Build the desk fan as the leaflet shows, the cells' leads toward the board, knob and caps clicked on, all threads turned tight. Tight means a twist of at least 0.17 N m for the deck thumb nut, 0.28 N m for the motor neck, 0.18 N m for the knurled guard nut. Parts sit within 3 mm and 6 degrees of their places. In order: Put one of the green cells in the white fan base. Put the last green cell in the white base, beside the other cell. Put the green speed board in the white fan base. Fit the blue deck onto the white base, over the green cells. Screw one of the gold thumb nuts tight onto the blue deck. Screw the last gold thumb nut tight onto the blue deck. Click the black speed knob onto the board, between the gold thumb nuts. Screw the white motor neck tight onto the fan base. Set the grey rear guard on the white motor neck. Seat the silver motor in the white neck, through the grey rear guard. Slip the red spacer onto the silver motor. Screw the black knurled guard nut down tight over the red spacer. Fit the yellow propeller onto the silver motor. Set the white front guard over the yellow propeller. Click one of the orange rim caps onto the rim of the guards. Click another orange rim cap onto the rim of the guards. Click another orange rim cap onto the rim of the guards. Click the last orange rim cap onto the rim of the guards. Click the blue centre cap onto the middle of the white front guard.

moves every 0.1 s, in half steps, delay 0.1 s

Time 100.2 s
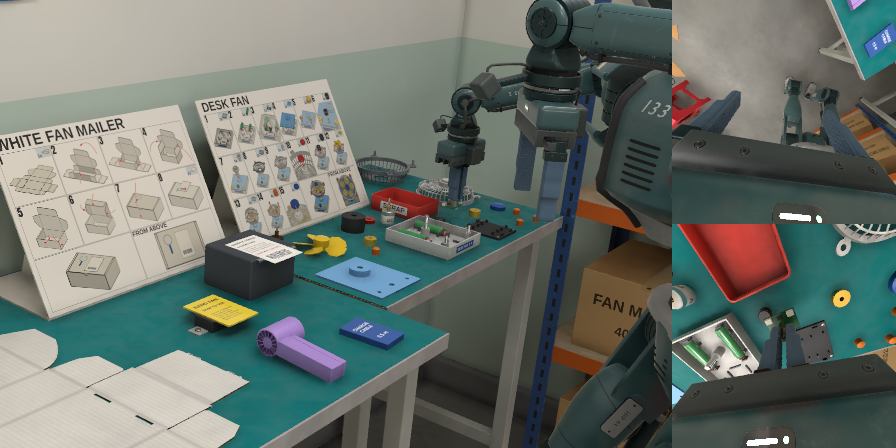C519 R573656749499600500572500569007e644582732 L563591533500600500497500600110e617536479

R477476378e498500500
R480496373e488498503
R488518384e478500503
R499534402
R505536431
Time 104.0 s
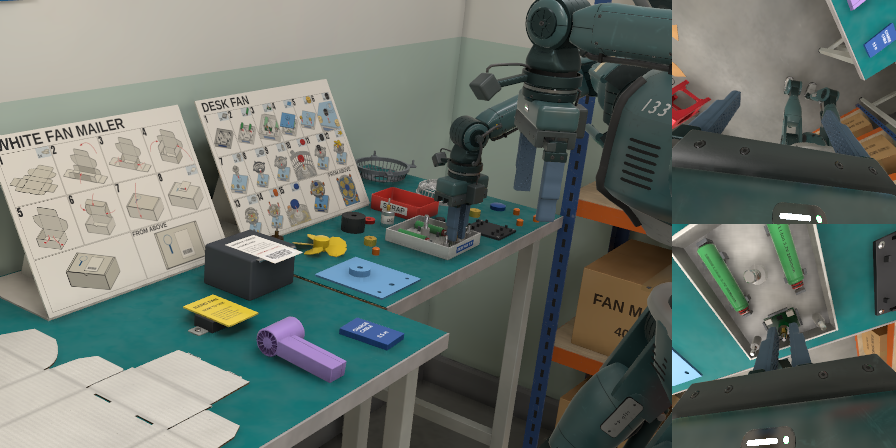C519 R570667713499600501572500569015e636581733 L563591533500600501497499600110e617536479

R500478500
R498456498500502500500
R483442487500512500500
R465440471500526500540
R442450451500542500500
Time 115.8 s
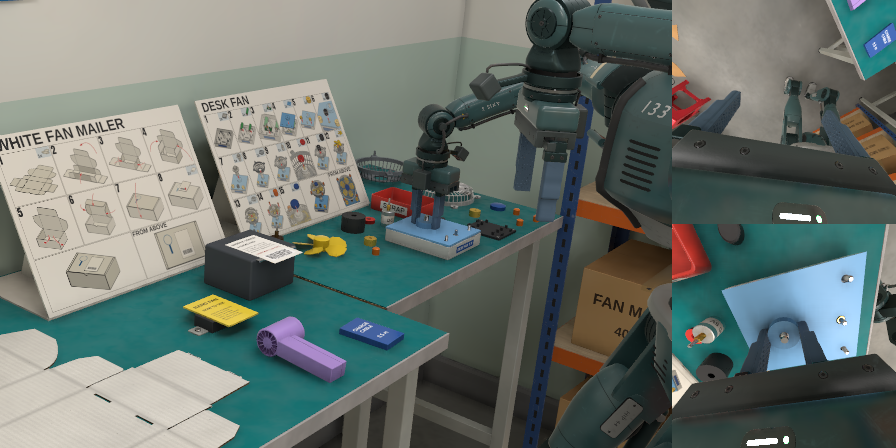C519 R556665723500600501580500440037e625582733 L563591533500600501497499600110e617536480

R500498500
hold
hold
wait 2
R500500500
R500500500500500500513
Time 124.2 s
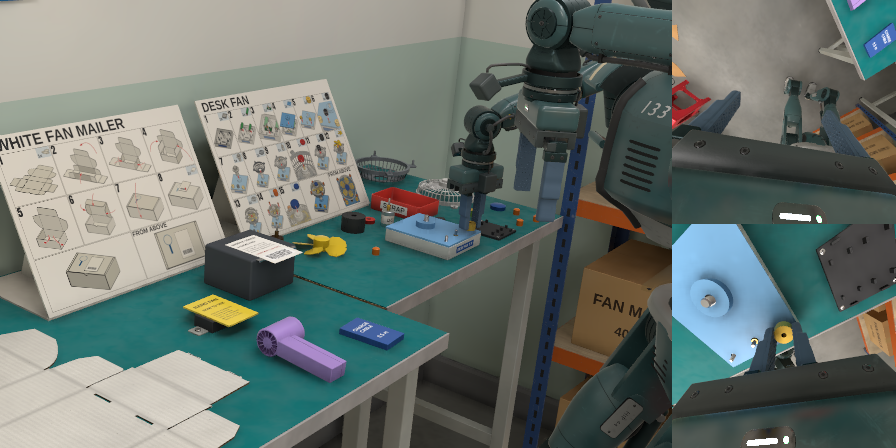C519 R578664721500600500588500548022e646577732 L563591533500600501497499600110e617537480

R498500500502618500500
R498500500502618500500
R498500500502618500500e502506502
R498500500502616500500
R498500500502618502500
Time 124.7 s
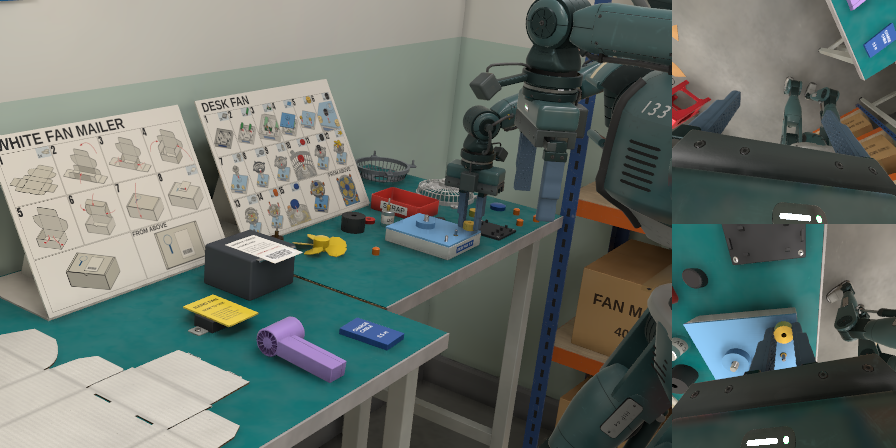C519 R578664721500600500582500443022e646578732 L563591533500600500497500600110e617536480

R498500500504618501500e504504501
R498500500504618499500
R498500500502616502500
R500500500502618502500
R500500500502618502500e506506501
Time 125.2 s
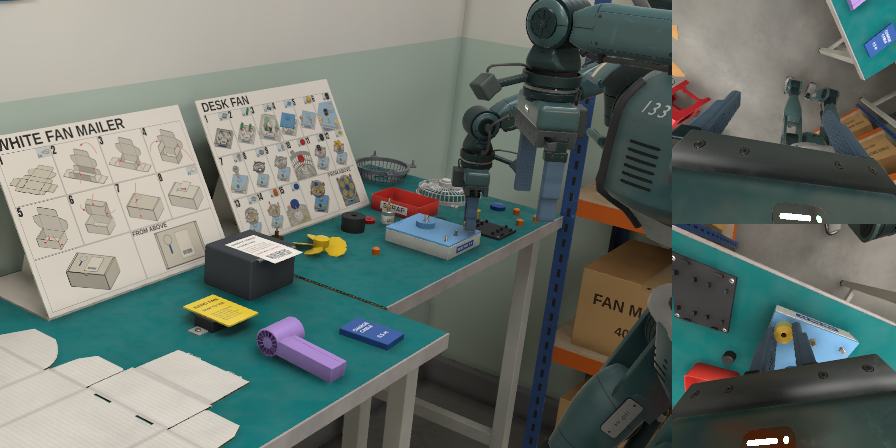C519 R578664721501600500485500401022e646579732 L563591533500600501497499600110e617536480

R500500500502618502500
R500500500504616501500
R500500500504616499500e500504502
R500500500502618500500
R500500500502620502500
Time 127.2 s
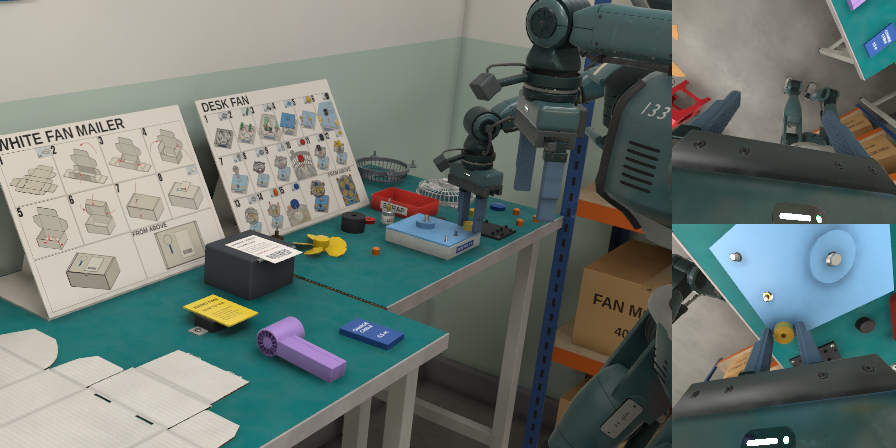C519 R578664721501600500434500575031e647581731 L563591533500600500497499600110e617537480

R498500500498390500500
R500500500498390498500e498500502
R502500500500388498500
R500500500500388500500
R500500500500388500500e498500500
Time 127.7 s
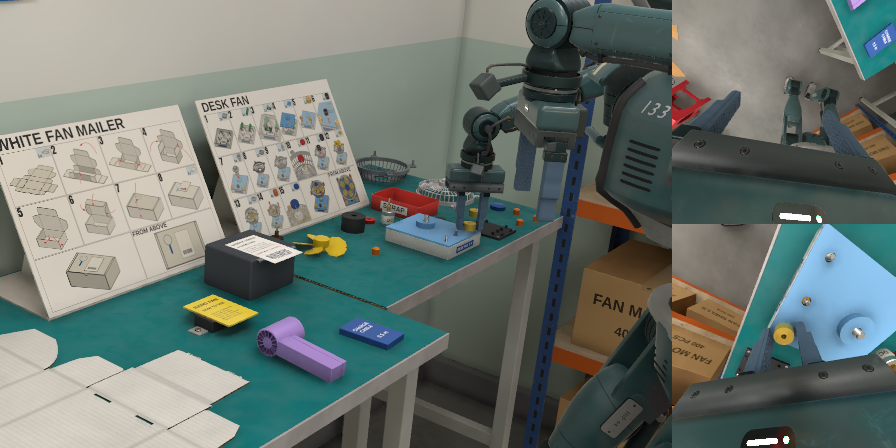C519 R578664721501600500402501481031e646580732 L563591533500600500497499600110e617536480

R500500500498388500500
R500500500498388500500
R500500500500388500500e500498500
R500500500500390498500
R500500500500390498500
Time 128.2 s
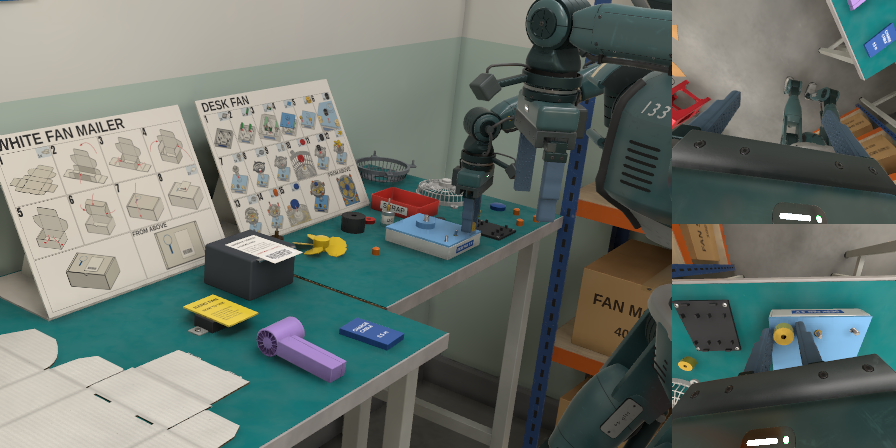C519 R578664721500600501468501405031e646579732 L563591533500600501497499600110e617537480

R500500500498388500500e500500500
R500500500498388500500
R500500500500388498500
R500500500500388498500e496500501
R500500500498388498500
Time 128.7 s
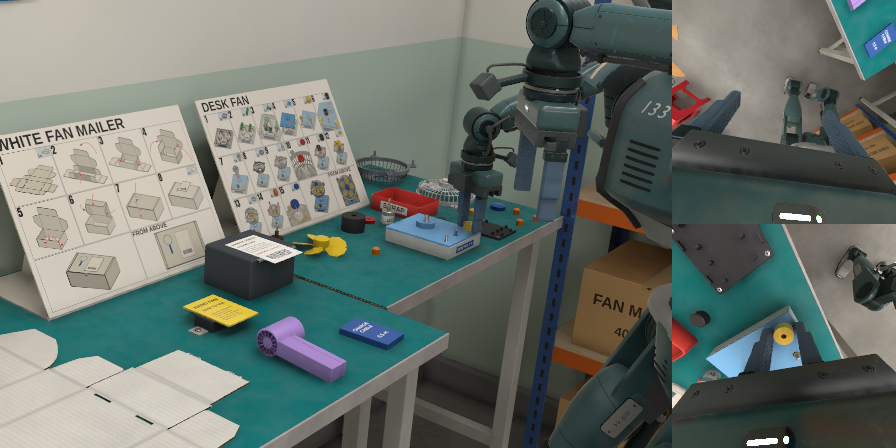C519 R578664721501600501567500426031e646578732 L563591533500600500497500600110e617536480

R500500500498390500500
R500500500500388500500
R500500500500388500500e500502500
R500500500498388498500
R500500500500388498500
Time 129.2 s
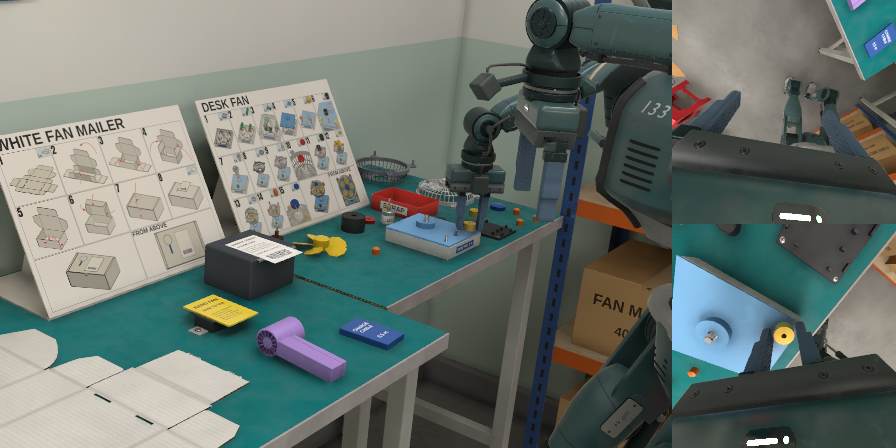C519 R578664721500600500595500532031e646577732 L563591533500600501497499600110e617536480

R500500500500388498500e498500500
R500500500498388498500
R500500500498390500500
R500500500500414500469
R500500500500458500500
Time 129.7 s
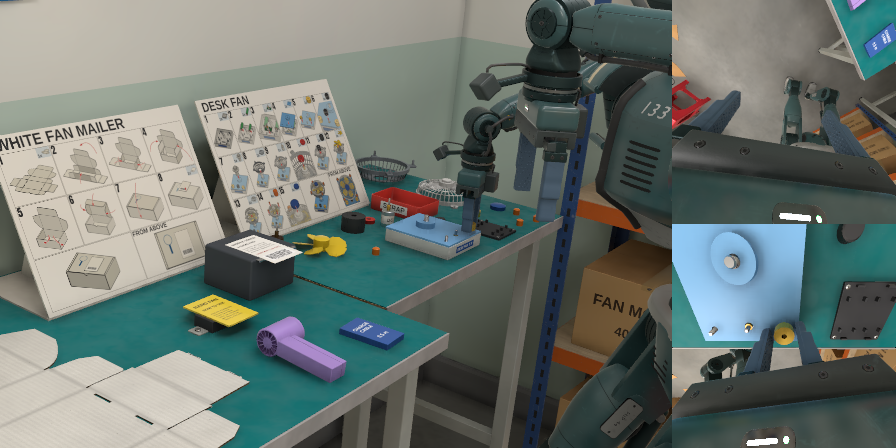C519 R578664721500600500532500595031e645577732 L563591533500600501497499600110e617537480

hold
R500500500500500500500
hold
hold
R500500500500526500500
R500500500500570500500e500510500
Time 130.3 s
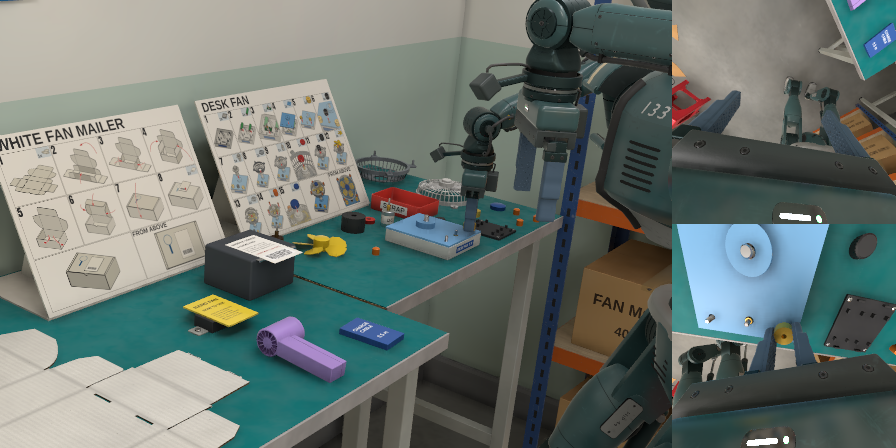C519 R578664721500600500521500598022e645576732 L563591533500600501497499600110e617537480

R500500500502600500500
R500500500502610502500
R500500500502612502500
R500500500502612500500e504506501
R500500500502612500500
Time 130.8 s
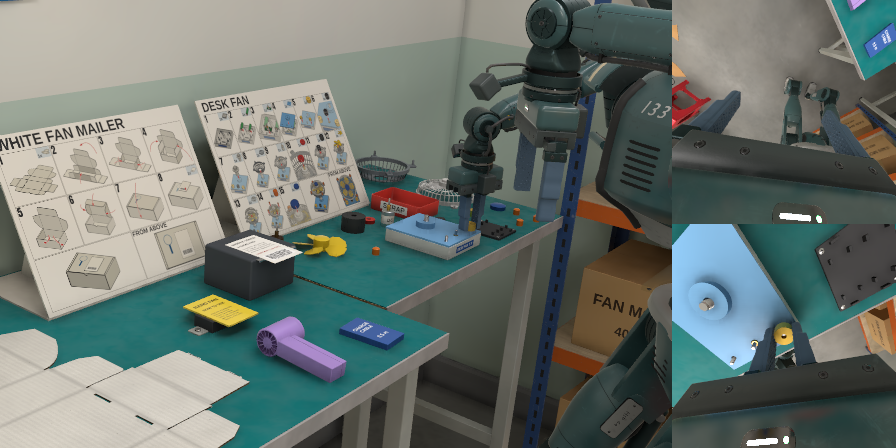C519 R578664721500600500589500546022e645577732 L563591533500600500497500600110e617537480

R500500500502612502500
R500500500502612502500
R500500500502612500500e500506500
R500500500502612500500
R500500500502612502500
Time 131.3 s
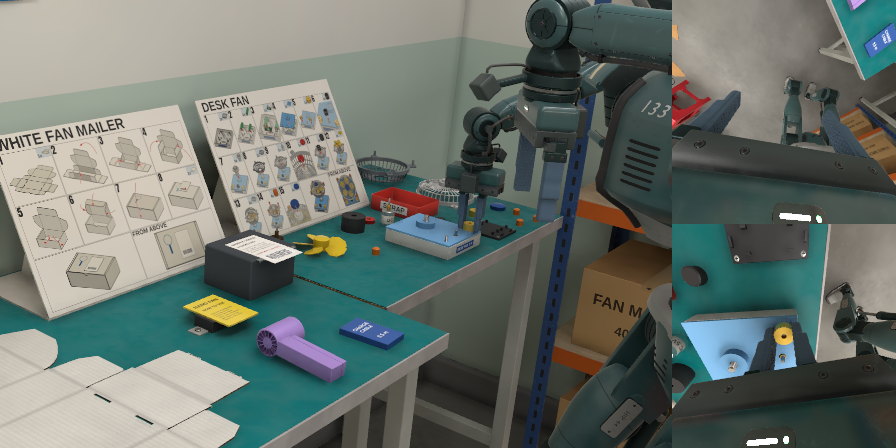C519 R578664721500600500584500446022e646578732 L563591533500600501497499600110e617537480

R500500500502612500500e504504501
R500500500502612500500
R500500500504612499500
R500500500504612499500
R500500500502610500500e504506501
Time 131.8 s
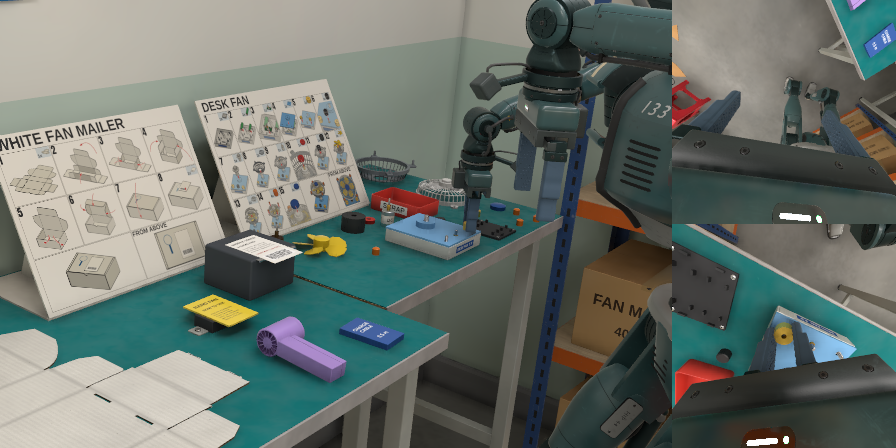C519 R578664721500600500493500400022e646579732 L563591533500600500497500600110e617536480

R500500500502610500500
R500500500502612500500
R500500500504612499500e500504502
R500500500504612499500
R500500500502612500500
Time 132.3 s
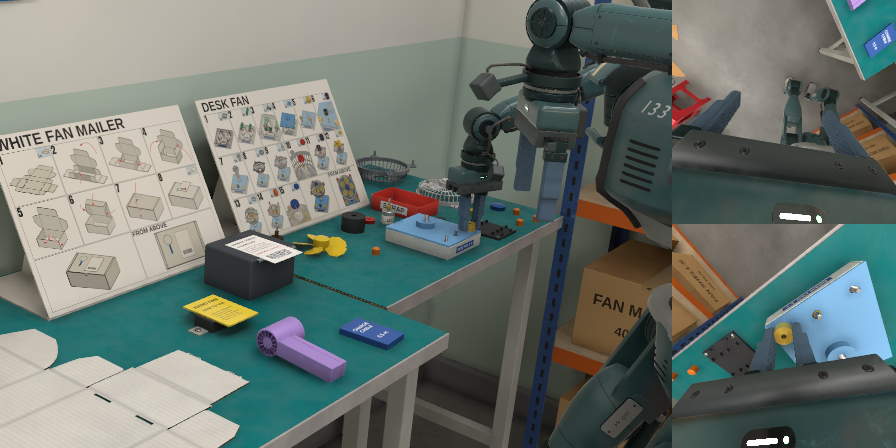C519 R578664721500600500410500456022e646580732 L563591533500600501497499600110e617536480

R500500500502612500500e500504502
R500500500502612500500
R500500500502612500500
R500500500502612500500e500504502
R500500500502586500500
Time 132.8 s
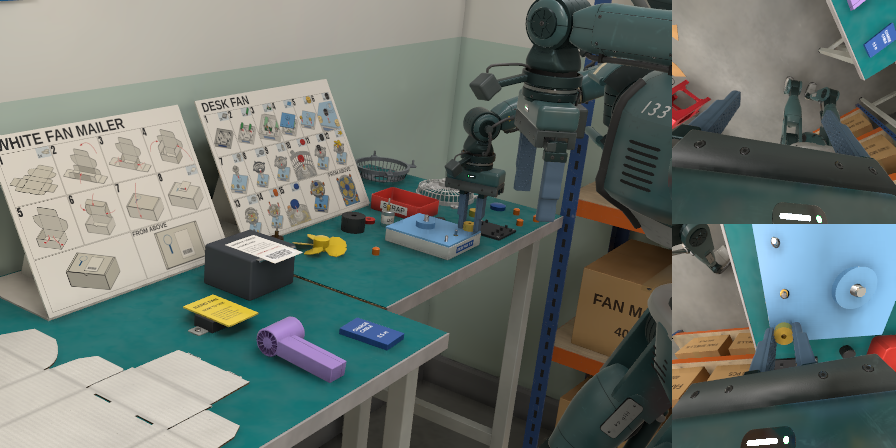C519 R578664721500600500418500557022e647580731 L563591533500600501497499600110e617537480

R500500500502542500500
hold
hold
R500500500502500500510
R500500500502500500509
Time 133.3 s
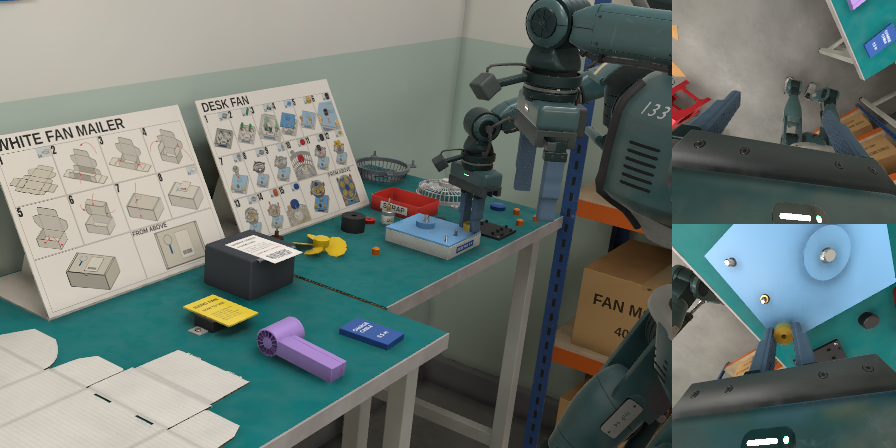C519 R578664721500600500446500584022e647581731 L563591533500600501497499600110e617537480

hold
hold
R500500500500492500500
R500500500500452500500
R500500500500410498500e500500502
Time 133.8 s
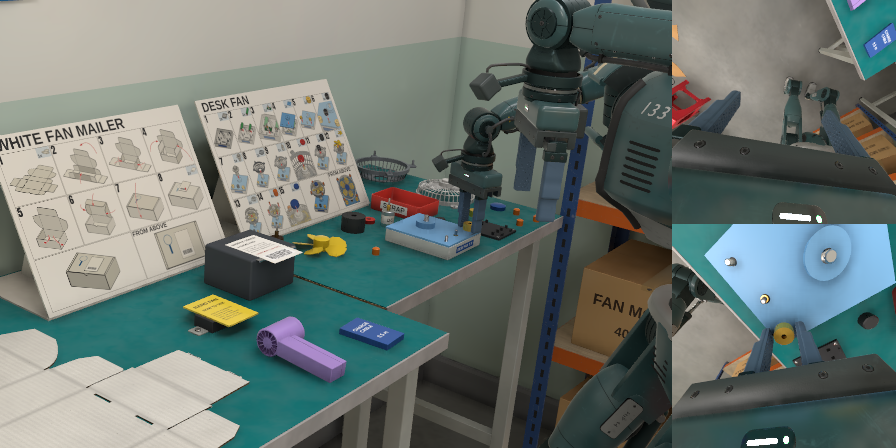C519 R578664721500600500441500580031e647580732 L563591533500600501497499600110e617537480

R500500500500392498500
R500500500498390500500
R500500500498390500500e500500502
R500500500500388500500
R498500500500388500500
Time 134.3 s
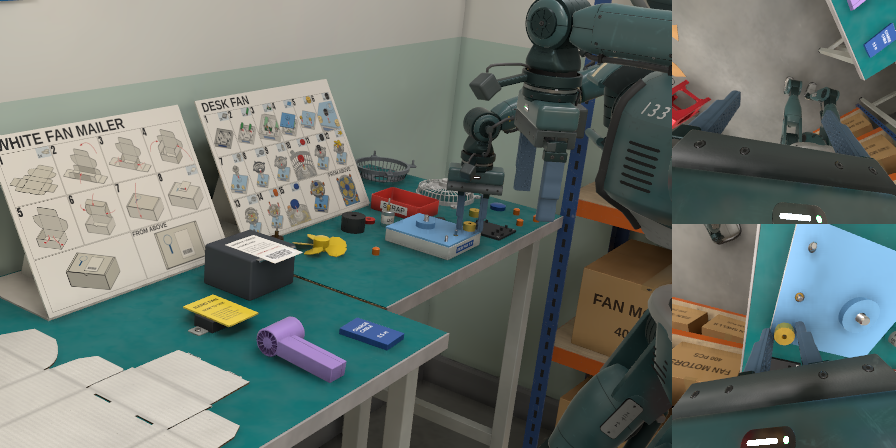C519 R578664721500600500400500503031e647580732 L563591533500600501497499600110e617537480

R500500500500388498500e500498502
R500500500500388498500
R500500500498388500500
R500500500498388500500e500498500
R500500500500390500500
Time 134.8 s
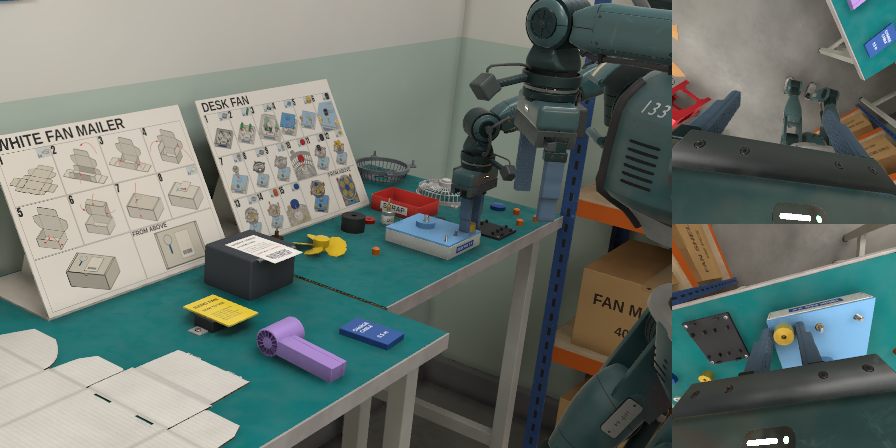C519 R578664721500600500458500409031e646579732 L563591533500600500497499600110e617536480

R500500500500388498500
R500500500500388498500e496500501
R500500500498390500500
R500500500498388500500
R500500500500388498500e496500501
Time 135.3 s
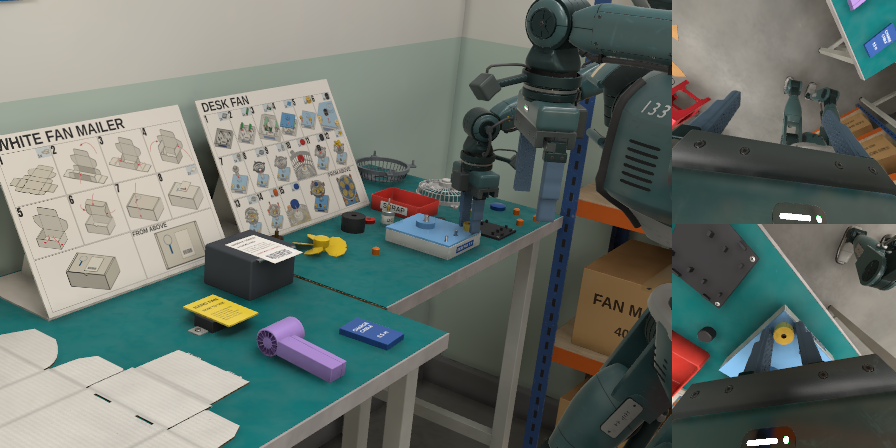C519 R578664721500600500549500413031e646578732 L563591533500600501497499600110e617536480

R500500500500388498500
R500500500498388500500
R500500500498388500500e502500500
R500500500500388498500
R500500500500390498500
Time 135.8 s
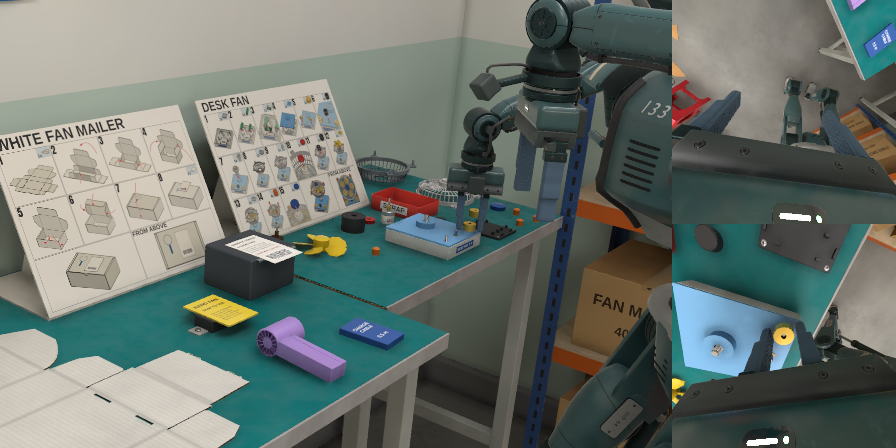C519 R578664721500600500599500511031e645578732 L563591533500600501497499600110e617537480

R500500500500390498500
R500500500498388500500e502502500
R500500500498388500500
R500500500500396498469
R500500500500436498500
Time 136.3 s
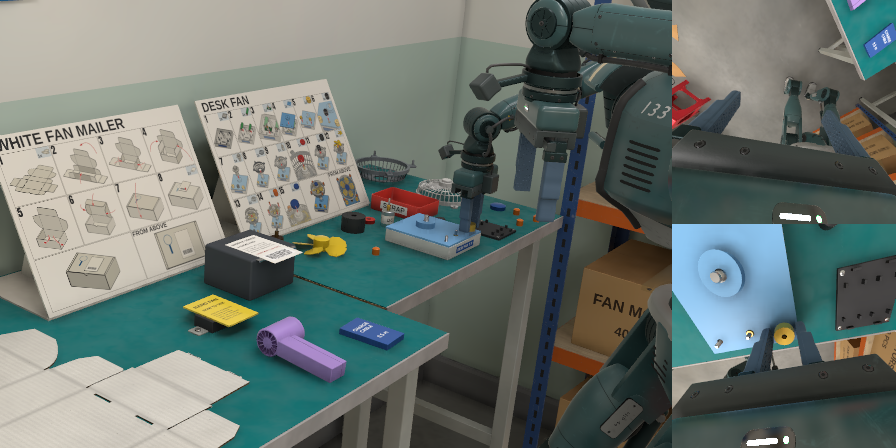C519 R578664721500600500549500587031e645577732 L563591533500600501497499600110e617537480

R500500500500476500500
R500500500
R500500500500508500500
R500500500500548500500
R500500500502590500500e504506501
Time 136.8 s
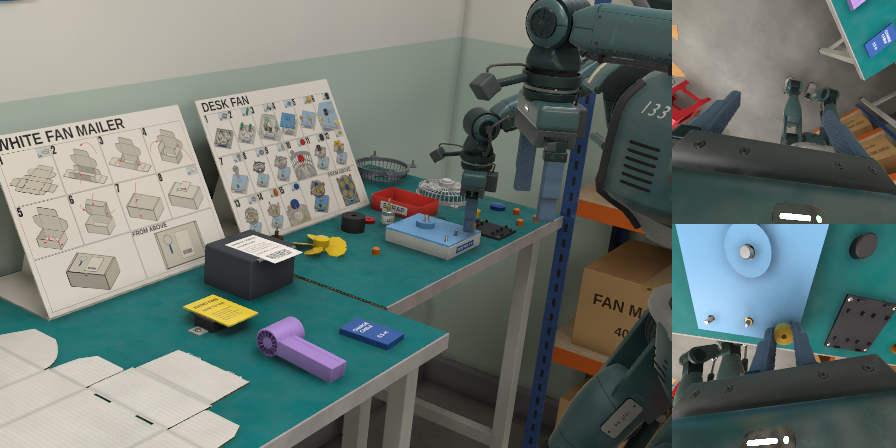C519 R578664721500600500523500597022e645576732 L563591533500600501497499600110e617537480

R500500500502608502500
R500500500502612502500
R500500500502612502500
R500500500502612502500e502506500
R500500500502612500500
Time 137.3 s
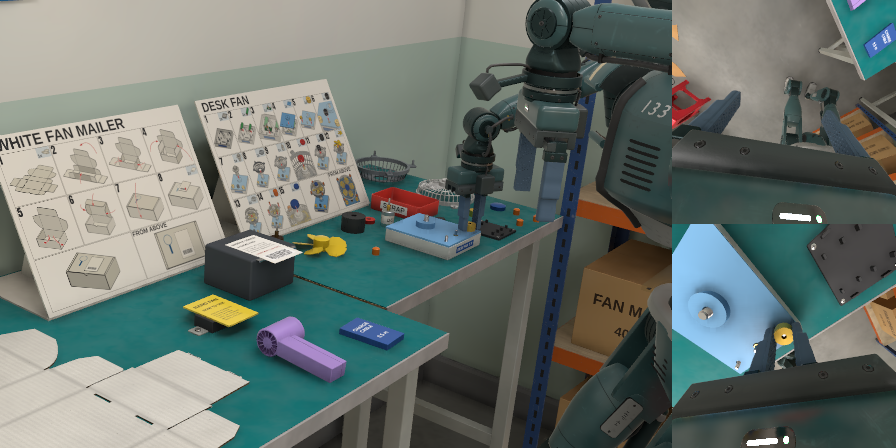C519 R578665721500600500593500536022e645577732 L563591533500600500497500600110e617536480

R500500500502612502500
R500500500502610502500e500504500
R500500500502610502500
R500500500502612502500
R500500500502612502500e502506500
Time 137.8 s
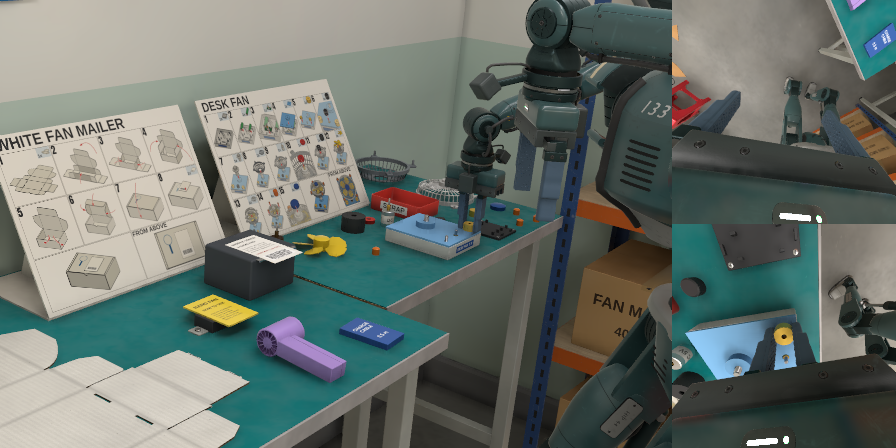C519 R578665721500600500571500429022e645578732 L563591533500600500497500600110e617536480

R500500500502612502500
R500500500502612502500
R500500500502612502500e500504500
R500500500502612500500
R500500500502612500500
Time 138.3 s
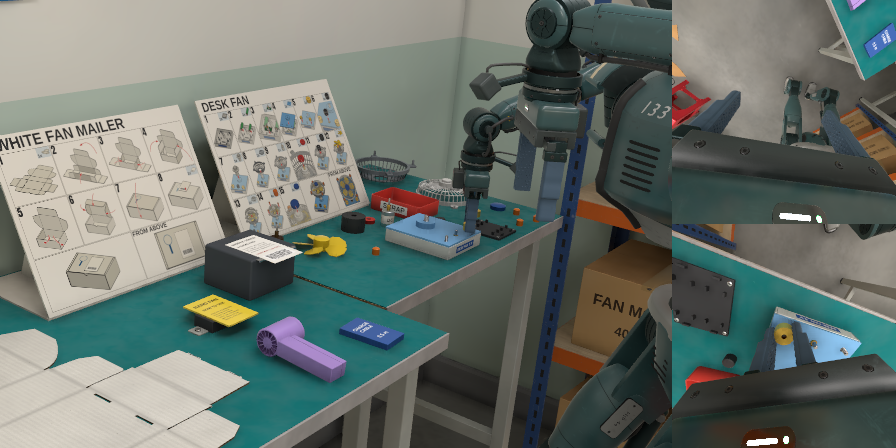C519 R578665721500600500483500402022e646579732 L563591533500600501497499600110e617537480

R500500500504612499500e500508502
R500500500504612499500
R500500500502612500500
R500500500502610500500
R500500500502610500500e498506502
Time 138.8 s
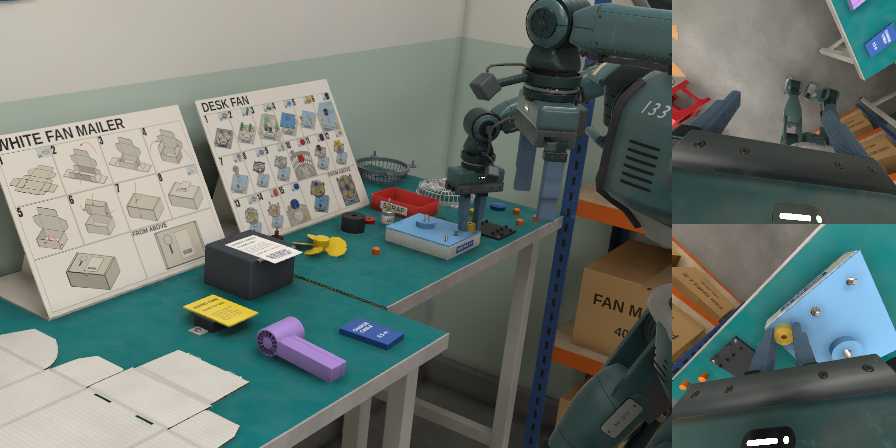C519 R578665721500600500406500467022e646580732 L563591533500600500497500600110e617536480

R500502500502612500500
R500502500502612500500
R500502500504612499500e500504502
R500502500502604500500
R500502500502564500500
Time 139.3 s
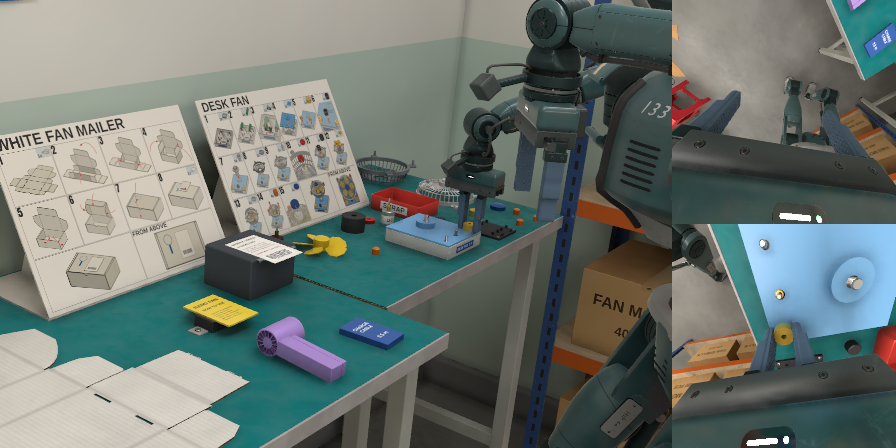C519 R578665721500600500425500566022e647581732 L563591533500600501497499600110e617537480

R500502500502522500500
hold
R500500500500500500500
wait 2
R500500500500500500510
R500500500500500500509
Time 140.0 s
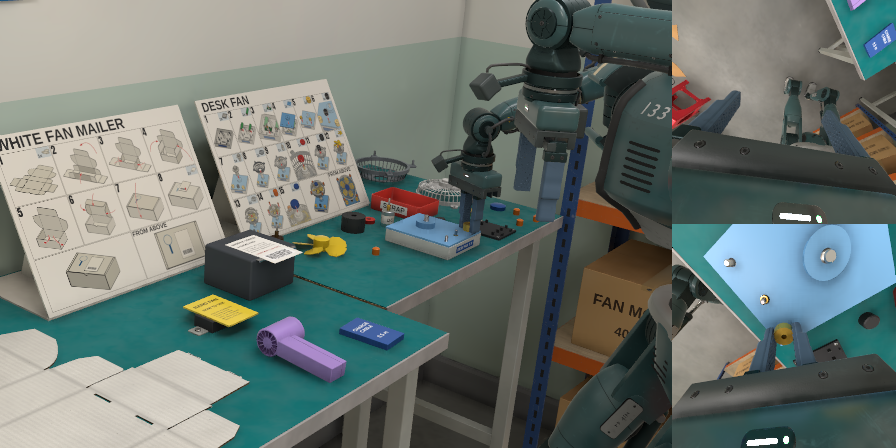C519 R578665721500600500447500585022e647581732 L563591533500600501497499600110e617537480

hold
hold
R500500500500492500500
R500500500500452500500
R500500500500410500500e498500502
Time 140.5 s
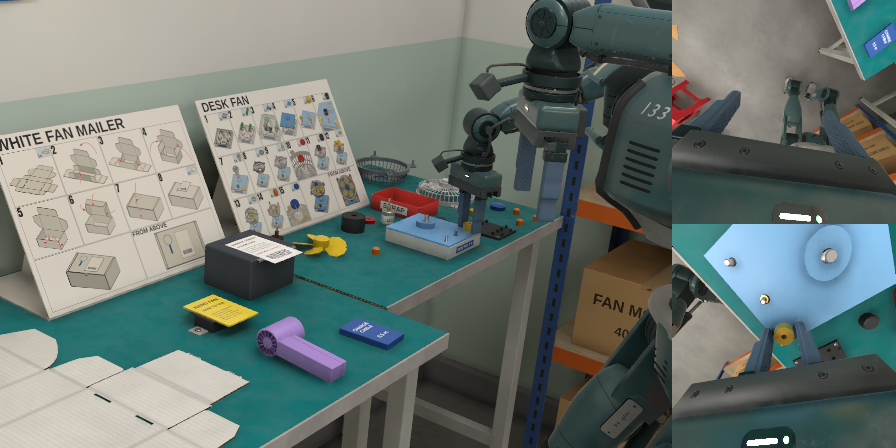C519 R578665721500600500445500583031e647581732 L563591533500600501497499600110e617537480

R500502500500392500500
R500500500500390498500e500498502
R500500500500388498500
R500500500498388500500
R500500500498388500500e500500500
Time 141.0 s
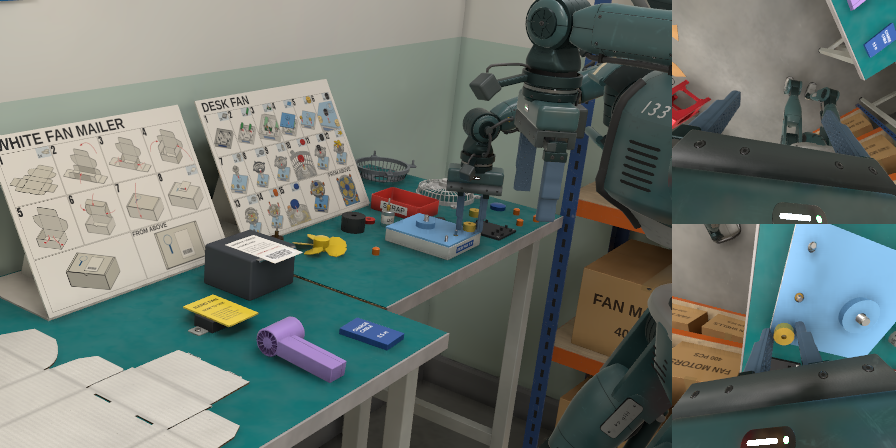C519 R578665721500600500400500492031e646579732 L563591533500600500497499600110e617537480

R500500500500390500500
R500500500500390500500
R500500500500388498500e500500502
R500500500500388498500
R498500500498388500500
